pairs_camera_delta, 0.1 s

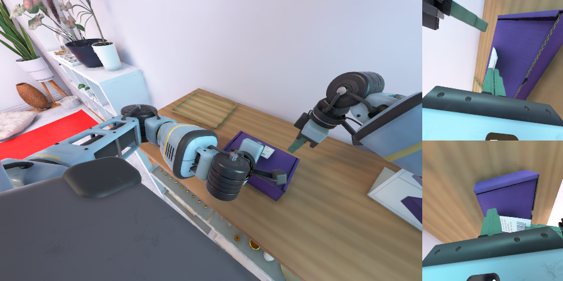R 262 25 452, -18 64 75, -62 52 -59, 0. L 144 40 445, 55 -13 83, -30 89 34, 0. Base. Head 34 46. Camera 473, 0 -70 -72

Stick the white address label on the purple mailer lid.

R: position x=-32 y=-9 z=+34 rotation rx=+0.4 ry=+0.1 rz=+0.0 grip=+1 | L: position x=-5 y=+23 z=+11 rotation rx=+0.0 ry=+0.1 rz=+0.0 | base forward=+0 left=+0 turn_left=+0.0 | head pan=-0.1 tilt=+0.0
